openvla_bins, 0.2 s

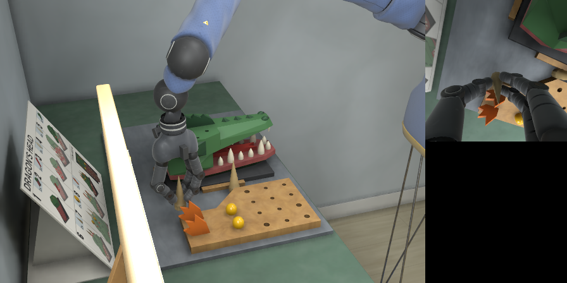R -83 128 1258, 3 87 49, 82 -30 48, 11, tips 0 -18 176, 15 15 177, -15 15 178. Base. Camera 809, -3 -87 -49

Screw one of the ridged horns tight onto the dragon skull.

127 98 112 128 128 128 0 128 128 128 128 128 128 128 128 128 128 128 128
